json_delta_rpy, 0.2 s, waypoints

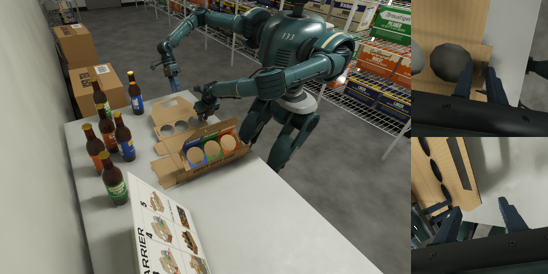R 450 -296 918, 1 50 -87, -4 -86 -50, 60. L 400 -107 838, -1 -37 -93, -100 4 -1, 22. Base. Camera 866 687 1507, -39 -65 -65, -86 51 1

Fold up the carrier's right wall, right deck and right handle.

{"right": {"position": {"x": -0.4, "y": -0.3, "z": -0.5}}, "left": {"position": {"x": 0.0, "y": 0.3, "z": 1.9}, "rotation": {"roll": -0.9, "pitch": 0.1, "yaw": 0.3}, "grip": 0.00}, "base": {"forward": 0.0, "left": -0.7, "turn_left": 0.0}}
